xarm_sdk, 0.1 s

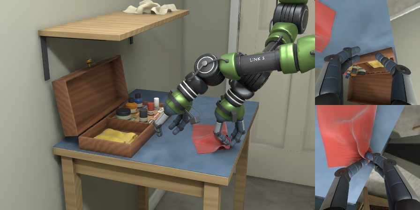R 238 101 32, -1 -24 -97, -88 -45 12, 0, tips 0 -7 145, 12 4 148, -12 6 147. L 414 201 86, 38 -27 -89, 58 82 0, 35, tips 0 27 145, 12 -25 147, -12 -25 147. Base. Camera 92 1270 559, 30 -90 -33, -95 -31 0
right.set_servo_cartesian([237.6, 101.0, 32.1, 173.0, -11.7, -61.5])
right.set_gripper_position(0)
right.move_thumb(0.0, -7.3, 145.3)
right.move_index(11.5, 3.6, 148.1)
right.move_middle(-11.5, 6.4, 147.3)
left.set_servo_cartesian([414.1, 200.9, 86.1, -179.8, 27.6, 144.8])
left.set_gripper_position(234)
left.move_thumb(0.0, 26.7, 145.4)
left.move_index(11.5, -24.9, 146.5)
left.move_middle(-11.5, -25.3, 147.0)
base.move(0.0, 0.0, 0.0)

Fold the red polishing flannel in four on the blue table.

right.set_servo_cartesian([238.8, 96.7, 44.7, 173.1, -11.3, -61.5])
right.move_thumb(0.0, 6.9, 138.2)
right.move_index(11.5, -10.4, 141.0)
right.move_middle(-11.5, -5.8, 141.2)
left.set_servo_cartesian([414.1, 200.8, 86.0, -179.8, 27.6, 144.8])
left.move_thumb(0.0, 26.1, 145.3)
left.move_index(11.5, -25.3, 146.6)
left.move_middle(-11.5, -25.4, 146.9)
